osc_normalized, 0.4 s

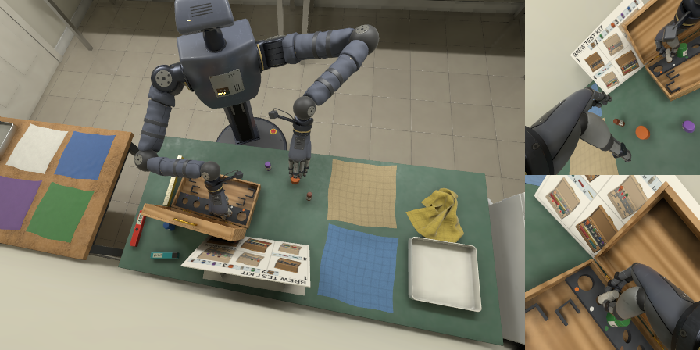R 573 -141 869, 0 0 -100, 99 -15 0, 12, tips 16 31 124, 24 58 125, 7 58 125, -10 44 56, -22 42 50. L 499 173 1023, 0 0 -100, -91 40 0, 96, tips 15 12 123, 21 -106 124, 4 -106 125, -13 -107 122, -28 -104 102. Base. Camera 887 46 1960, -36 0 -93, 24 97 -10

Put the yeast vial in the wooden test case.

[-0.001, 0.000, -0.034, 0.000, -0.013, 0.001, 0.99, 0.000, 0.000, 0.000, 0.000, 0.000, 0.000, 0.000, 0.000, 0.000, 0.000, 0.000, 0.000, 0.000, 0.000, 0.000, 0.000, 0.000, 0.000, 0.000, 0.000, 0.000, -1.00, 0.000, 0.000, 0.000, 0.000, 0.000, 0.000, 0.000, 0.000, 0.000, 0.000, 0.000, 0.000, 0.000, 0.000, 0.000, 0.000, 0.000, 0.000]
